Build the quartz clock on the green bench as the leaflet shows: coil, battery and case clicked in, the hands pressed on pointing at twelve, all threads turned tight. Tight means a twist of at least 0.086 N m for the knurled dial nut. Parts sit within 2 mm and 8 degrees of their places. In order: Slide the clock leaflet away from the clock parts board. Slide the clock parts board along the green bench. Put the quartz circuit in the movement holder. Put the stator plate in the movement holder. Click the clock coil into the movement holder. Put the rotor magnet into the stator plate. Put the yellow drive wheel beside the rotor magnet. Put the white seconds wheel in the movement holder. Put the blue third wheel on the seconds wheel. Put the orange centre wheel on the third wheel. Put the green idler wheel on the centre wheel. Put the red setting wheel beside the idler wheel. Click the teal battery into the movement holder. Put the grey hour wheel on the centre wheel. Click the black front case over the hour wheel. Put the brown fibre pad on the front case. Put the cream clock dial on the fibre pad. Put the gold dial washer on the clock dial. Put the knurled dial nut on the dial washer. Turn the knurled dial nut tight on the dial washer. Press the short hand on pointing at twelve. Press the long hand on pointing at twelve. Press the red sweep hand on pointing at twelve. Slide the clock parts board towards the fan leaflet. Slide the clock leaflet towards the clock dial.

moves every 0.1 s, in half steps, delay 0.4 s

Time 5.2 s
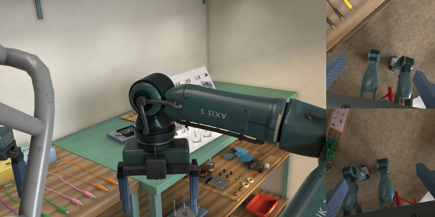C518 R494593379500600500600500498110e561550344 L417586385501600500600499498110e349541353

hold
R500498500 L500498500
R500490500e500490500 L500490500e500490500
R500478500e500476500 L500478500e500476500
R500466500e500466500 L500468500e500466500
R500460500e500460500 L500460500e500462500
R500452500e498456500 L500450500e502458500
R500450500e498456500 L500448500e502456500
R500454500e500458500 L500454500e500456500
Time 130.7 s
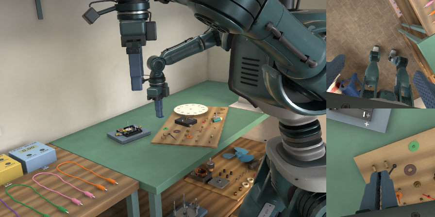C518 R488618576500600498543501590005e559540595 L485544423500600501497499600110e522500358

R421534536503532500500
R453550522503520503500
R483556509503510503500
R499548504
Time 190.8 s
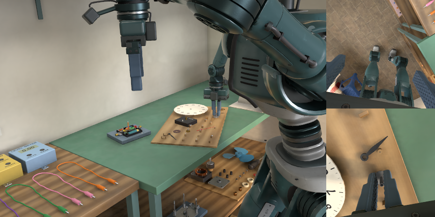C518 R557639626500600499590500456011e577520593 L485544423500600501497499600110e522500358

hold
R500500500500500500505
hold
hold
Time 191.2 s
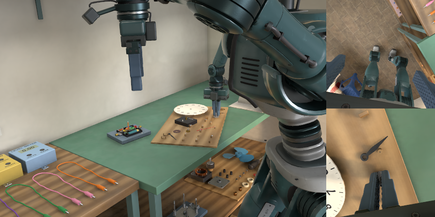C518 R557639626500600499590500456006e577520593 L485544423500600501497499600110e522500358

hold
hold
R500482500
R500464500
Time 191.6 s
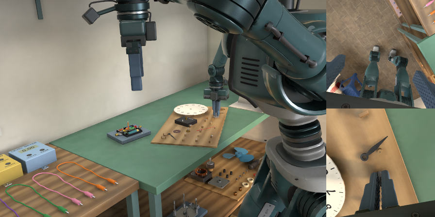C518 R557639626500600499590500456006e577520593 L485544423500600501497499600110e522500358

R497444500500492503500
R491428498502484504500
R470418489503478506500
R444420478505472507500
R415450466505470507500
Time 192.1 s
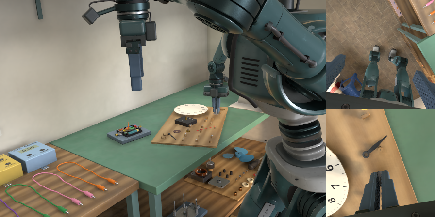C518 R557636626500600499590500456006e578517592 L485544423500600501497499600110e522500358

R392482458506468505500e459484500
R380500453506466505500
R380502453507466507500
R380500453507468507500
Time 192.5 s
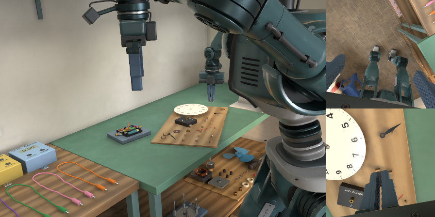C518 R548617623495600502597506475006e583505587 L485544423500600501497499600110e522500358

R380500453507468507500
R382500452507466507500
R382500454510466507500
R383500456510468507500e464562519
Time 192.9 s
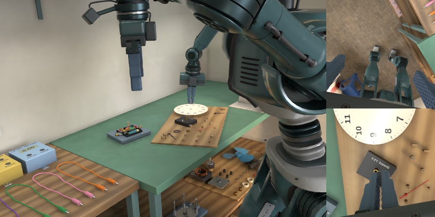C518 R523617612490599505599510500006e573503588 L485544423500600501497499600110e522500358

R386500456509470505500
R408498462509474505500
R429498473507480504500
R442498480506484505500e506648503
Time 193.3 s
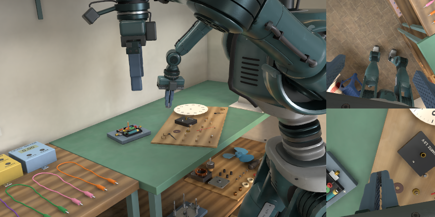C518 R497617602484598509596513526006e564512591 L485544423500600501497499600110e522500358

R445498483504486504500
R432498476507484504500e463638469
R415504466510478501500
R416512464511476502500
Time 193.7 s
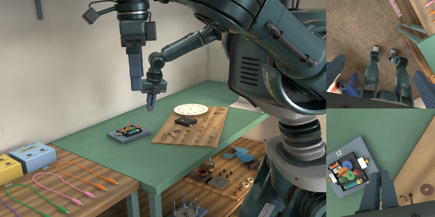C518 R479616595480597511589514543006e560534595 L485544423500600501497499600110e522500358

R434524472510478504500
R461532483506486503500
R483530492503492503500
R496520499501496501500
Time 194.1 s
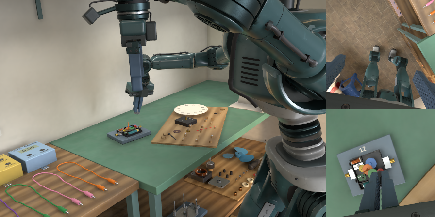C518 R463617589476596513582513556006e553564589 L485544423500600501497499600110e522500358

R500510500
hold
hold
hold
